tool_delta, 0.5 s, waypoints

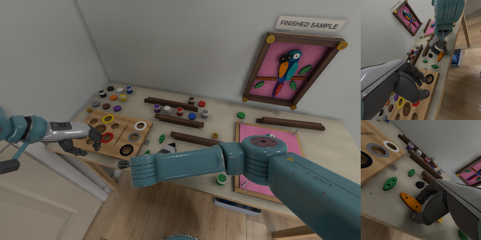R -53 540 247, 0 100 0, 43 0 90, 35, tips 15 22 124, 24 72 125, 6 72 125. L -285 410 238, 0 100 0, -77 0 -64, 20, tips 15 -29 124, 24 -64 125, 6 -65 125. Base. Head 0 49. Camera 555, 0 75 66, 100 0 0

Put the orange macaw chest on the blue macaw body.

R500501501500500499492t500504500i499496500m500495500 L500500500500500502499t499500500i500500500m500501500 B500500500 E496501
